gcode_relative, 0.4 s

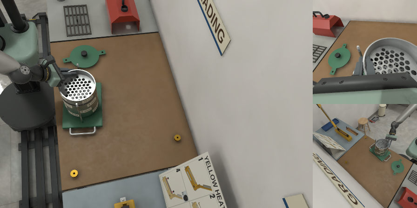R 334 391 189, -30 75 -59, 94 34 -5, 7. Base. Camera 1002 479 1149, -42 22 -88, 23 96 13

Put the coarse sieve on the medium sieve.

G91 G1 X1.2 Y0.5 Z-7.7 A0.8 B-1.7 C0.0 S0.1
